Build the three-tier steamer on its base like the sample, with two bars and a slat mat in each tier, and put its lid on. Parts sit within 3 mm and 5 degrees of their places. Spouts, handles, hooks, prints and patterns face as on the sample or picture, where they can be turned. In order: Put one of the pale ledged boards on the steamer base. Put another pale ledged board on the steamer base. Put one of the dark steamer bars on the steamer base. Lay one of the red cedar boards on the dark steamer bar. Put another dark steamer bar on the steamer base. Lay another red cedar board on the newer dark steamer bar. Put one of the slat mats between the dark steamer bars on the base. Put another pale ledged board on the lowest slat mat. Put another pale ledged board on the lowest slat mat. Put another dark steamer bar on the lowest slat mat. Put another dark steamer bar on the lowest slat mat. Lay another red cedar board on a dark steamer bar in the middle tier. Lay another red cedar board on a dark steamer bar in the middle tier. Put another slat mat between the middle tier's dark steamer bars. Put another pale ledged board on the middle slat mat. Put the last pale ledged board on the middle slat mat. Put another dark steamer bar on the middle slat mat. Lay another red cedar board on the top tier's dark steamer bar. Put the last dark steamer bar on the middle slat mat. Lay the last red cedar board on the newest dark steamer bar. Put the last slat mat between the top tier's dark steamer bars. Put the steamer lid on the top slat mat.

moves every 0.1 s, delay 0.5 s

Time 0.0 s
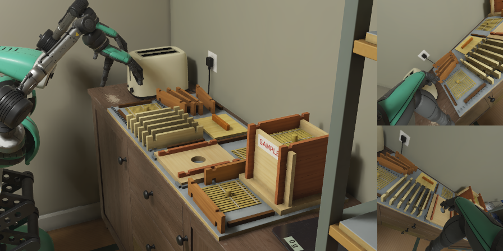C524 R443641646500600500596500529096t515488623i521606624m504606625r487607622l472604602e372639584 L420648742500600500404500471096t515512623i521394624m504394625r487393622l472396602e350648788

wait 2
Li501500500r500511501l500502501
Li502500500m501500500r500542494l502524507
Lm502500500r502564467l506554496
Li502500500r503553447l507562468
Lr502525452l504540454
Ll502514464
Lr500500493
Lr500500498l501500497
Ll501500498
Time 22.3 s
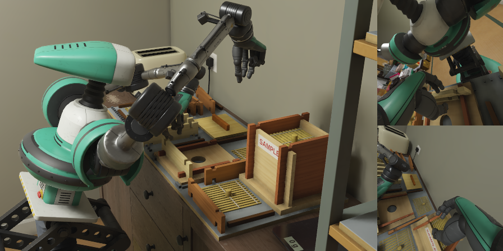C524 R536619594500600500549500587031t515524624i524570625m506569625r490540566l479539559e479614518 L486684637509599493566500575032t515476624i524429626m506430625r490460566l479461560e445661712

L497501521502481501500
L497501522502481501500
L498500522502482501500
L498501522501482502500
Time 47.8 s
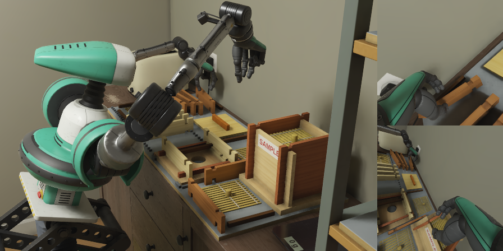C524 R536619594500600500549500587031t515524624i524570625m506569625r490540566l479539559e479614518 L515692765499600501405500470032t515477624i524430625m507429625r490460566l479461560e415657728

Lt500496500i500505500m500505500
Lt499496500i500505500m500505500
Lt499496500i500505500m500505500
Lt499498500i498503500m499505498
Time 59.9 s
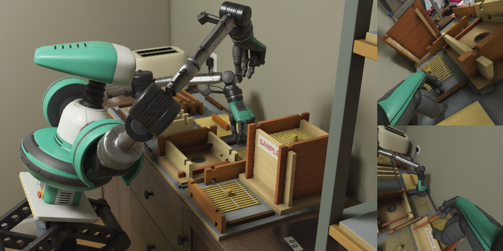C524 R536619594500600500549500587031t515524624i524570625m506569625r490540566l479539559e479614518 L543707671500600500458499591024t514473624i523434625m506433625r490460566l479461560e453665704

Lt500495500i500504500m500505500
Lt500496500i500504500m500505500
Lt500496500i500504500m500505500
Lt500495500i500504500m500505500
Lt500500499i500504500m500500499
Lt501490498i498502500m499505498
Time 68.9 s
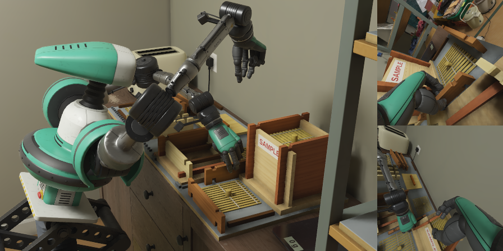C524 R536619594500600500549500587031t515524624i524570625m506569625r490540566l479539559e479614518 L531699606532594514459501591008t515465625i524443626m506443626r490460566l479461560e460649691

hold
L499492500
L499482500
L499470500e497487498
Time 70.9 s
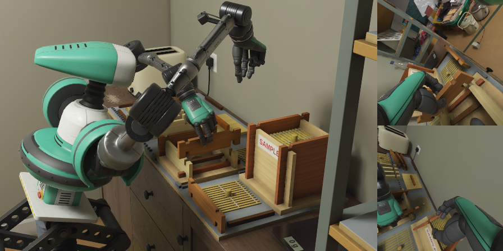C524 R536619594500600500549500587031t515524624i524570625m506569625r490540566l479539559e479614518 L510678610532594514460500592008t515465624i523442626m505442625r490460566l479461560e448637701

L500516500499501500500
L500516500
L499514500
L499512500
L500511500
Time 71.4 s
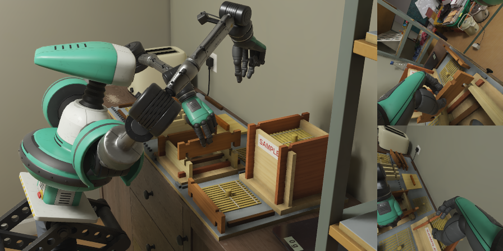C524 R536619594500600500549500587031t515524624i524570625m506569625r490540566l479539559e479614518 L510679610532594511462502592008t515465624i523442626m505442625r490460566l479461560e448639702

L500511500
L500509500e500500500
L499505500
L499501500
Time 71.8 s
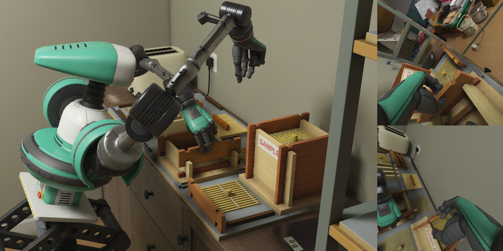C524 R536619594500600500549500587031t515524624i524570625m506569625r490540566l479539559e479614518 L510686610532594510463503593008t515465624i523442626m505442625r490460566l479461560e449642703

hold
hold
Lt501491497i499505498m500504498
L500499500t500497499i500502499m500501499
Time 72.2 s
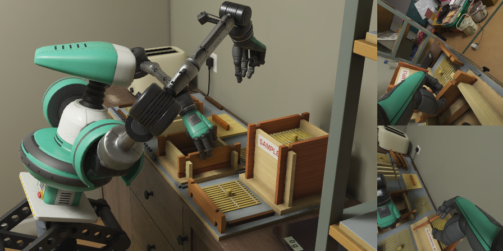C524 R536619594500600500549500587031t515524624i524570625m506569625r490540566l479539559e479614518 L510690610532594510462503593008t515465624i523442626m505442625r490460566l479461560e450644703

Lt500501500i500499500m500499500
Lt500501500i500499500m500499500
Lt500502500i500498500m500498500
Lt500502500i500497500m500497500
Lt500502500i500496500
L500494500t500505500i500494500m500495500
L500484500t500510500i500490500m501490500
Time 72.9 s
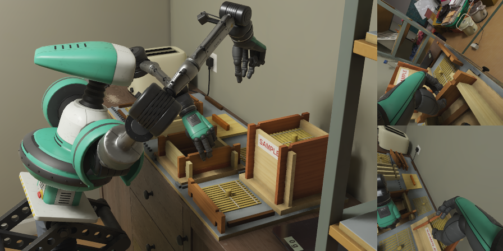C524 R536619594500600500549500587031t515524624i524570625m506569625r490540566l479539559e479614518 L510691610532594510462503593011t515466624i523441626m505441625r490460566l479461560e449643703

L497472505500499501500t500510500i501490500m501489500
L493463514499496502500
L489465528499494502500e478489516
L483476540499493503500m501499500e470496525
L480488548499492503500t501501500e463503531
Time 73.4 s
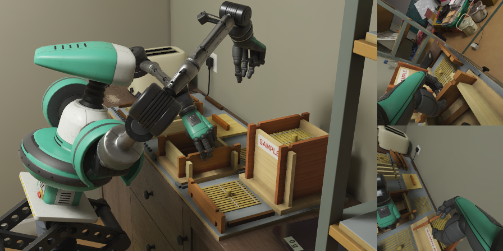C524 R536619594500600500549500587031t515524624i524570625m506569625r490540566l479539559e479614518 L510690610532594510462503593017t514469624i523437626m505438625r490460566l479461560e449643703

L479498552499491504500e460510532
L479503552499491504500e456511530
L478507552498491504500
L479509552498491504500
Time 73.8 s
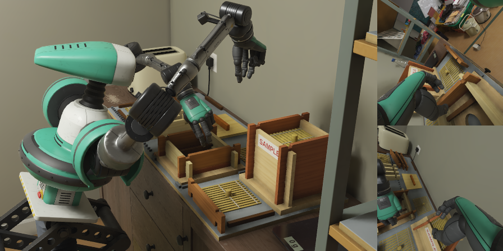C524 R536619594500600500549500587031t515524624i524570625m506569625r490540566l479539559e479614518 L507677616529595511458503591037t514478624i524427626m506427625r490460566l479461560e444639707

L480510552499492504500
L480510551499492504500
L479510551498491504500e451516511
L479509551498491503500e450515506
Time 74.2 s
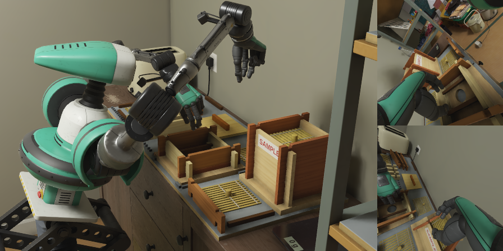C524 R536619594500600500549500587031t515524624i524570625m506569625r490540566l479539559e479614518 L498674637524596512447503585037t515479624i524427626m506427625r490460566l479461560e427642720

L479509551498492503500e452516502
L479510551498492504500
L479509552498491503500
L479509552499491503500
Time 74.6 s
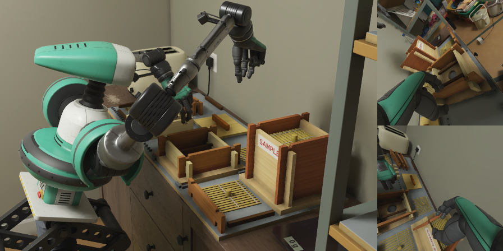C524 R536619594500600500549500587031t515524624i524570625m506569625r490540566l479539559e479614518 L490678658518598512437502578037t515479624i524427626m506427625r490460566l479461560e408651728

L479509551498492503500
L479509551498492503500
L479509551498491503500
L480509551498491503500
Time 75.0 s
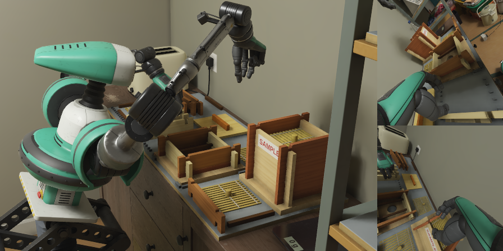C524 R536619594500600500549500587031t515524624i524570625m506569625r490540566l479539559e479614518 L480682680512599510428502569037t515479624i524427626m506427625r490460566l479461560e387658729

L480510551498492503500
L479510551497492502500e485506494
L479510551497491502500e487507495
L480511550498491502500
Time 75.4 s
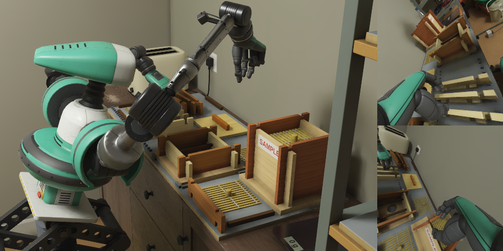C524 R536619594500600500549500587031t515524624i524570625m506569625r490540566l479539559e479614518 L471686701507599508420501560037t515479624i524427626m506427625r490460566l479461560e371663725

L481513547498492502500
L485515537498494502500
L491515523499496501500
L496510510500498501500
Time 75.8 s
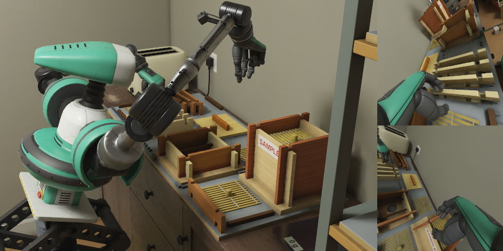C524 R536619594500600500549500587031t515524624i524570625m506569625r490540566l479539559e479614518 L462691723503600504413501549037t515479624i524427626m506427625r490460566l479461560e363666722

L499504503
hold
hold
L500501499t500499500i500503499m500501500
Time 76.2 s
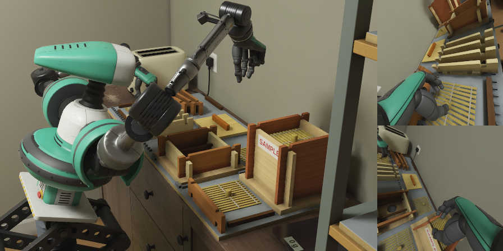C524 R536619594500600500549500587031t515524624i524570625m506569625r490540566l479539559e479614518 L454696742500600500408500539037t515479624i524427626m506427625r490460566l479461560e360667720

L501506499500499500500t500494500i500508499m500506500
L502512499t500488500i500513500m500512500
L501515499t500488500i500511500m500512500
L500514500i500505500
L499509500t500496499i500501499m500502499r500500499l500500499
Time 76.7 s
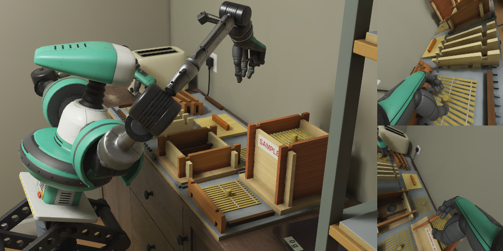C524 R536619594500600500549500587031t515524624i524570625m506569625r490540566l479539559e479614518 L453699745499600500407499537037t515479624i524427626m506427625r490460566l479461560e360667720

Lt501491497i499505499m500504498r500500497l500500498
Lt501489496i499506498m499505497l500500497
Li499507498r500500497
Lm500505498r500500497l501499497
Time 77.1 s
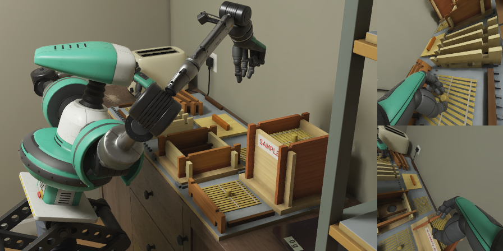C524 R536619594500600500549500587031t515524624i524570625m506569625r490540566l479539559e479614518 L454703744499600500407499536018t515470625i524438626m507437626r490460566l479461560e359667720

L500499500r500500497
L500497500r500500497l501499498
L500490500r500500497l500500498
L500480499
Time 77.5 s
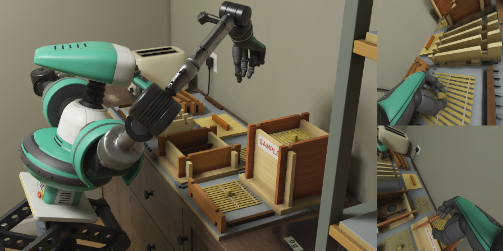C524 R536619594500600500549500587031t515524624i524570625m506569625r490540566l479539559e479614518 L454706744499600500407499536011t516466624i524440625m506440625r490460564l479461558e359667719

L502466496501503500500r500499497l500500498
L504456492501507500500
L509455481500512500500
L513461470499516500500t500489497i499507498m499505498r500499499l500499499
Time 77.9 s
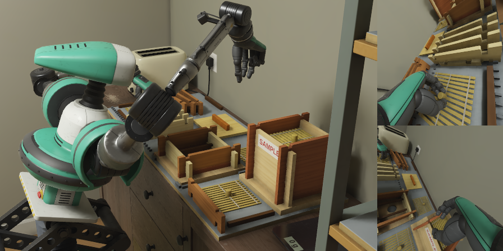C524 R536619594500600500549500587031t515524624i524570625m506569625r490540566l479539559e479614518 L454705744499600500407499536011t516466624i524440625m507440624r490460561l479460555e359667719

L517470461500518500500t501488496m499506498l500499499
L520478455500518500500t501486495i498508497r499499499
L522486452500518500500r499499499l500499499
L522492451500518500500i498508497m500507497
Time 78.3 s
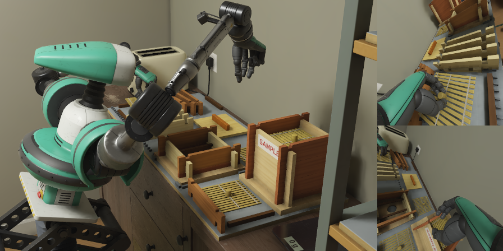C524 R536619594500600500549500587031t515524624i524570625m506569625r490540566l479539559e479614518 L455693743499600501409499541011t516466623i524440625m507440624r490459558l479460553e362666721

L522496451500518500500r500498499e527492508
L522498450499518500500t501489497i499508498m500506498e529490507
L522498450499518500500t501490497i499507498m500505498e532489506
L522499450499518500500t501491497i499506498e536488505
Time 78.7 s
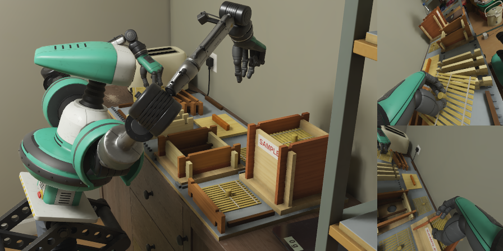C524 R536619594500600500549500587031t515524624i524570625m506569625r490540566l479539559e479614518 L462679728500600501421499562010t515466623i524441625m506441625r490459557l478459552e371663725

L523499451500518500500t501488497i499506498
L523498451500518499500t501487496i498507498m500506498
L522498451499518499500t501485495i498508497m500506497
L522498451499518499500
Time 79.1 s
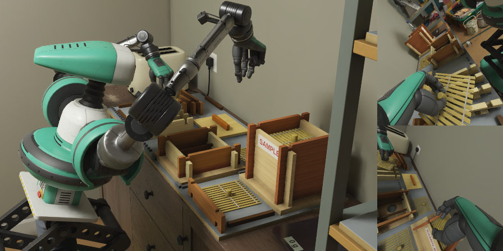C524 R536619594500600500549500587031t515524624i524570625m506569625r490540566l479539559e479613518 L471677707500600501440499580010t515465623i524441625m506441625r490457556l478458551e382660729

L522499450499518500500e549489489
L523499450500518500500e549489485
L523499450500518499500e549491481
L522499450500518499500e550493476
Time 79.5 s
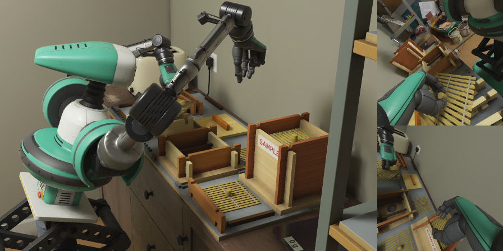C524 R536619594500600500549500587031t515524624i524570625m506569625r490540566l479539559e479614518 L481677686500600501463499593010t515466624i524441625m506441625r490457556l478458551e399655730

L522500451499518500500e548494472
L522500451499517500500
L521503453500517500500
L519504457500516499500
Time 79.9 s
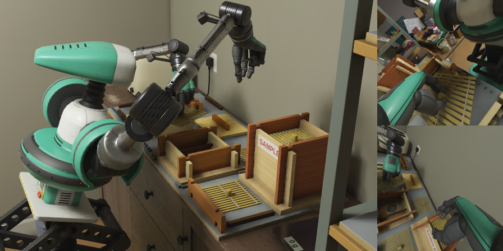C524 R536619594500600500549500587031t515524624i524570625m506569625r490540566l479539559e479614518 L490677665500600501489499599010t515466624i523441625m506441625r490457556l478458551e420651725

L513508470500512499500e525502474
L507509483499507499500e512500486
L502506494e505501495
L500502499t501491497i499506498m500504499
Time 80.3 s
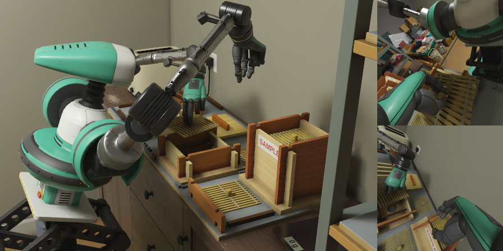C524 R536619594500600500549500587031t515524624i524570625m506569625r490540566l479539559e479614518 L500676645500600500515500599010t515466624i523441625m506441625r490457556l478458551e441648713

hold
hold
hold
L500502500
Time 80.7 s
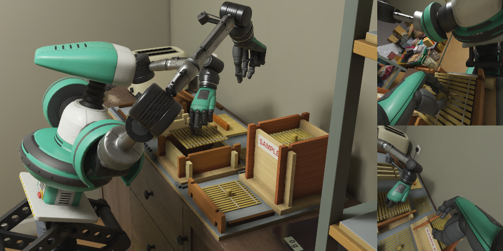C524 R536619594500600500549500587031t515524624i524570625m506569625r490540566l479539559e479614518 L506680631500600500533500594010t515466624i523441625m506441625r490457556l478458551e453649702

L500504501500499501500
L500506501
L500505500499499501500
L500505500
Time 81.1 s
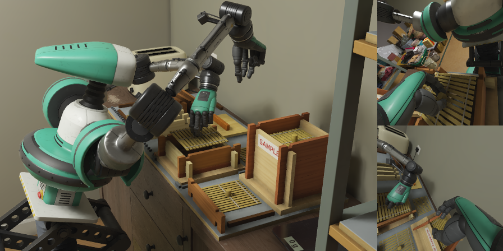C524 R536619594500600500549500587031t515524624i524570625m506569625r490540566l479539559e479614518 L506680631501600500533500594010t515466624i524441625m506441625r490457556l478458551e453649702

L500505500
L500506501
L500506500
L500505500
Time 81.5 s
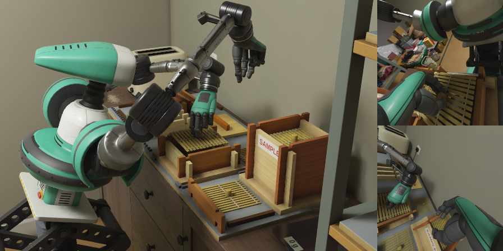C524 R536619594500600500549500587031t515524624i524570625m506569625r490540566l479539559e479614518 L506682631500600500532500595010t515466624i524441625m506441625r490457556l478458551e453650702

L500505500
L500505500
L499505500
L499505500
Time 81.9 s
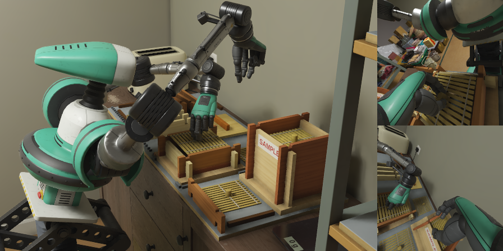C524 R536619594500600500549500587031t515524624i524570625m506569625r490540566l479539559e479614518 L506684631499600499532501595010t515466624i524441625m506441625r490457556l478458551e453652703

L500506500
L500506500500500501500
L500506500
L499505500
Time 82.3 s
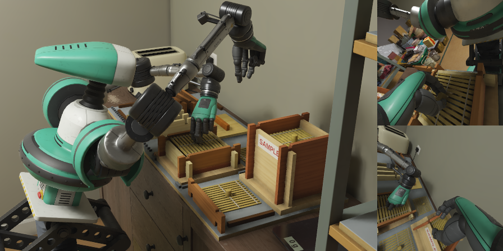C524 R536619594500600500549500587031t515524624i524570625m506569625r490540566l479539559e479614518 L506687631499600499532501595010t515466624i524441625m506441625r490457556l478458551e453653703

L499505500
L500505500
L500506500e498498501
L500506499e498498501
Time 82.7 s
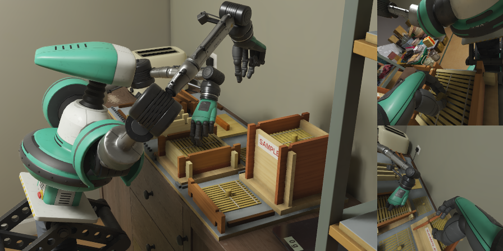C524 R536619594500600500549500587031t515524624i524570625m506569625r490540566l479539559e479614518 L506689631499600499532502595010t515466624i524441625m506441625r490457556l478458551e453654703

L500505499e499501501
L499506500
L500504500
hold
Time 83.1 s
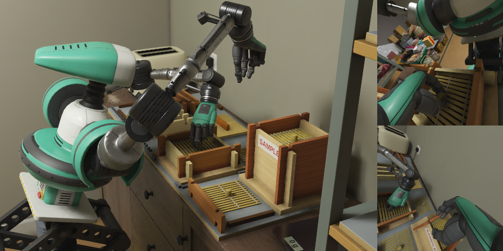C524 R536619594500600500549500587031t515524624i524570625m506569625r490540566l479539559e479614518 L506692631499600499532502595010t515466624i524441625m506441625r490457556l478458551e453656703

hold
Lt502491498
hold
Lt501495499i499504499m500502499
